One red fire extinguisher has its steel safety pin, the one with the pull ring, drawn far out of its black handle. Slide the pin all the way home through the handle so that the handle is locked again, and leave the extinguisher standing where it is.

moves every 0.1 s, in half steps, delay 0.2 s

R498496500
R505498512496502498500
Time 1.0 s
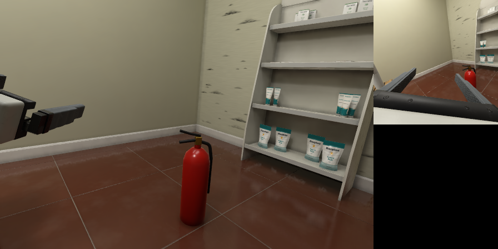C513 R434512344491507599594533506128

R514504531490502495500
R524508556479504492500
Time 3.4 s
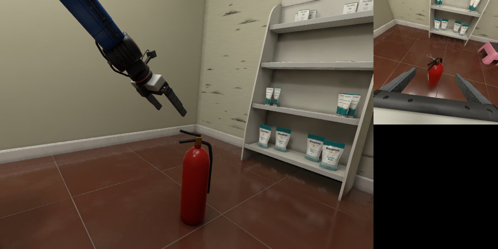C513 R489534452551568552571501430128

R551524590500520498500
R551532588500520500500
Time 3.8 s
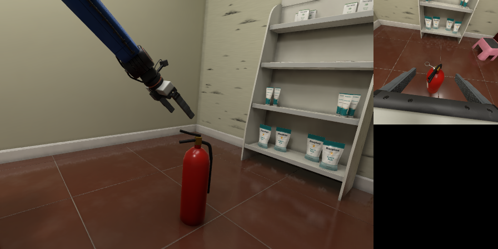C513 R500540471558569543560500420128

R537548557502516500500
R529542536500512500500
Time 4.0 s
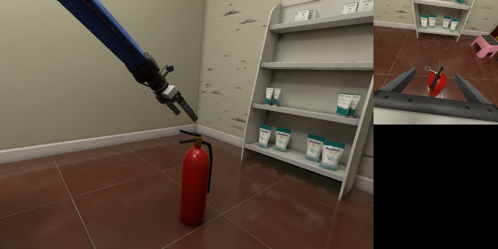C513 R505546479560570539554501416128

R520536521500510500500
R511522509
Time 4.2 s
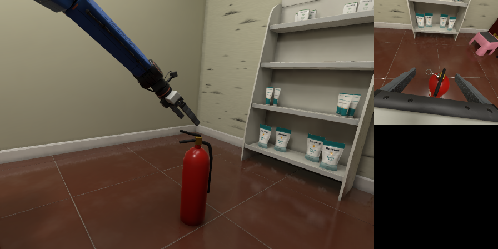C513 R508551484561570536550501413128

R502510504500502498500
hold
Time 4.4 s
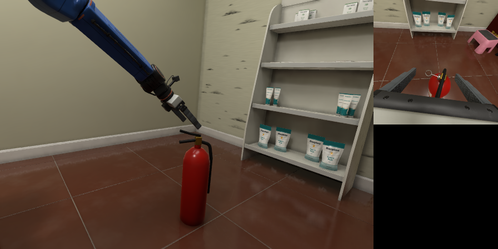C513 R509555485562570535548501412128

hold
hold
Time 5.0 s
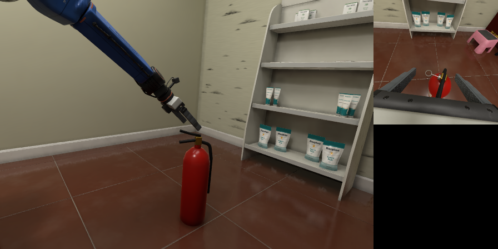C513 R509555485563570534548500412128

hold
hold
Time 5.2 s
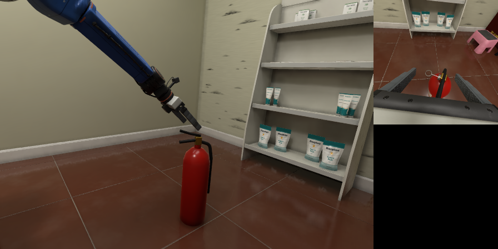C513 R509554485563570534548500412128

R512518501500500500482
R524540504
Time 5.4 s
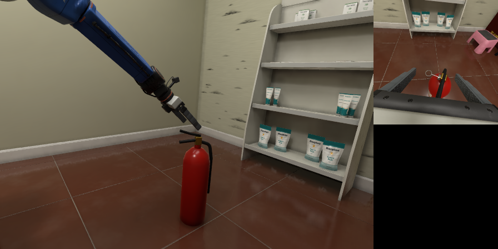C513 R509554485563570534548500412128

R531560508498502502500
R531560510
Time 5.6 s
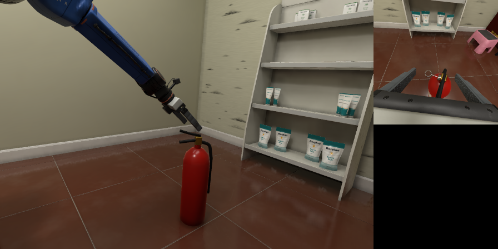C513 R512559485563570534548500412128

R525552508
R517536507
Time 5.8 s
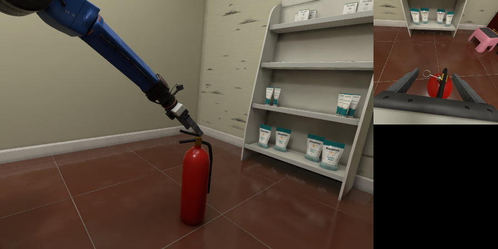C513 R515566487562571533547500412110

R508516505
R502504502
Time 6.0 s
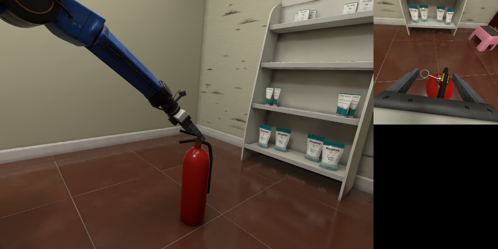C513 R517571487562571533547500412110

R498494500500500500500
hold
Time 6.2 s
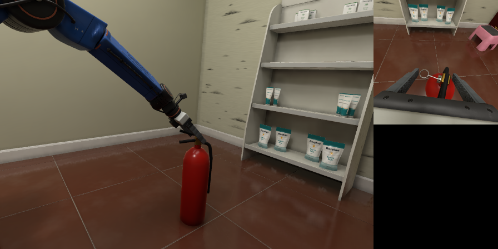C513 R518572487562571533547500412110

hold
R502496496500500500460
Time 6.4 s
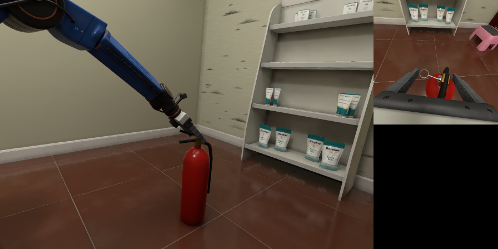C513 R518571487562571533547500412110

R503496492500500500460
R505496488500500500460
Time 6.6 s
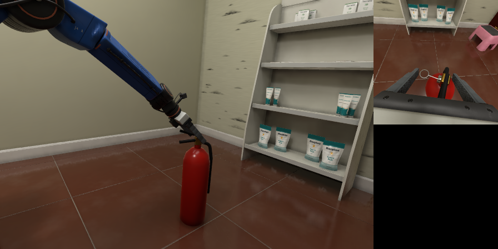C513 R518571487562571533547500412110

R505496488
R505496488498502500460
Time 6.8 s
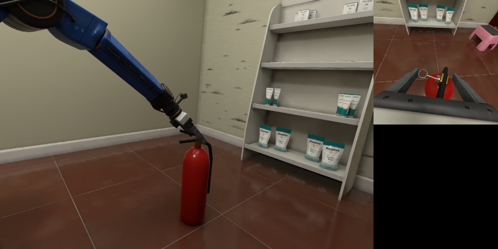C513 R518571486562571534547500412087

hold
R500496500500500498500
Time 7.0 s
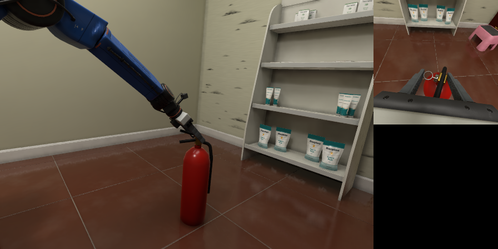C513 R519571485562571533547500412072

hold
hold
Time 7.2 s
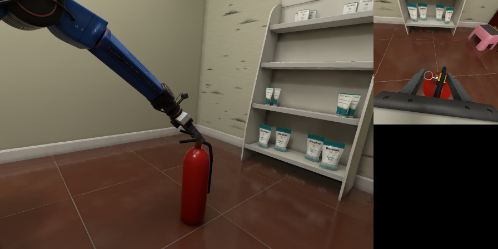C513 R519571485562571533547500412072

hold
hold
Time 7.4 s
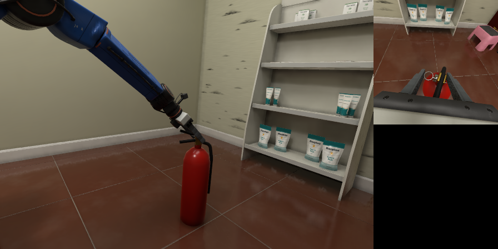C513 R519571485563571532547499411070

hold
R498496502500500500540
R498496502500500500540
R498496502502500500540
R498496502502500500540
R498496502500500500540
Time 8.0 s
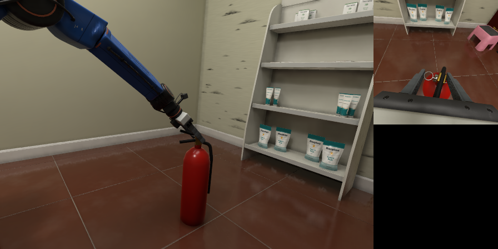C513 R519571485563571532546499411070

R498496500500500500538
hold
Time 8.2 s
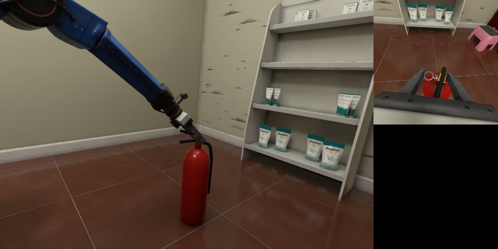C513 R519571485563571533546500411105

hold
hold
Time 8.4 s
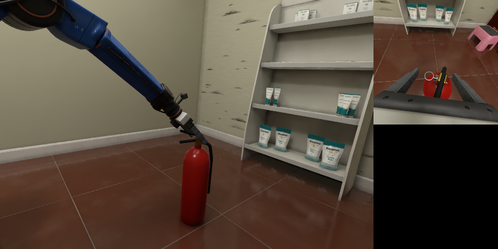C513 R519571485563571532546499411110

hold
R496492498
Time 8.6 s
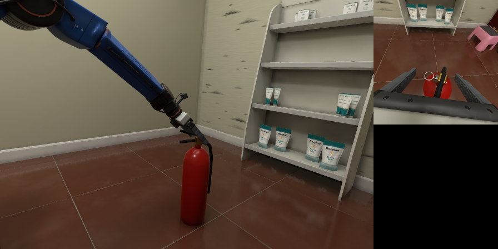C513 R519571485563571533546500411128

R492482497
R485468493502498500500
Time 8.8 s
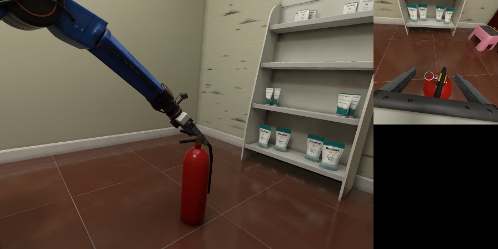C513 R519571485563571533546500411128

R481456489
R477442488
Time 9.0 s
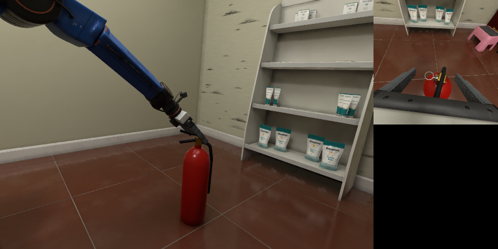C513 R517568484563571533547500412128

R471432488
R471422486502498498500
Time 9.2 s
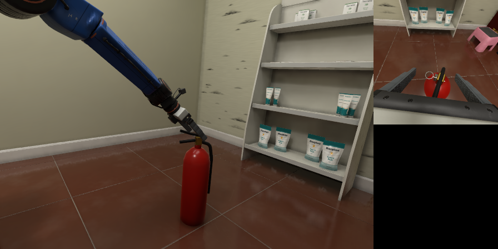C513 R515563483562570534547500412128

R471422484
R473430486
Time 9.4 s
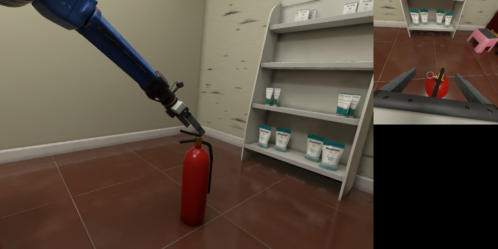C513 R512555482563570535548501412128

R479444492500500500500
R488464495
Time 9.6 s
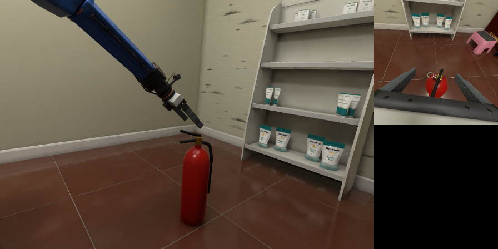C513 R509546480563569535548501412128

hold
R498494498
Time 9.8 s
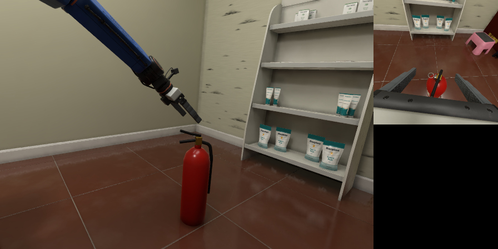C513 R508543479563569535548501412128

hold
hold
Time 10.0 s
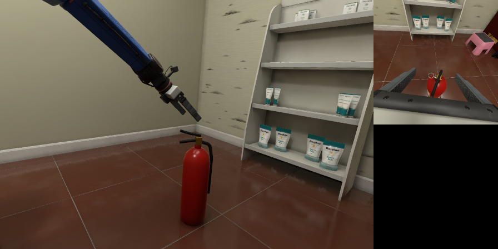C513 R508543479563569535548501412128

hold
hold
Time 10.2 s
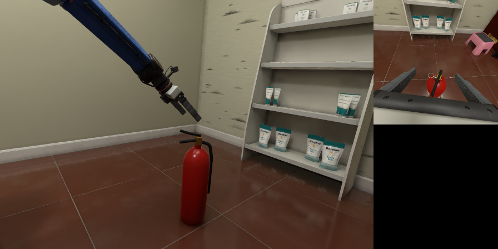C513 R508543479563569535548501412128

hold
hold
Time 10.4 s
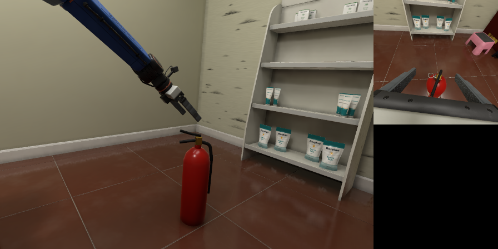C513 R508543479563569535548501412128

hold
hold
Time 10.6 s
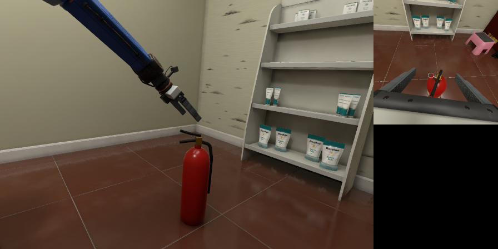C513 R508543479563569535548501412128

done
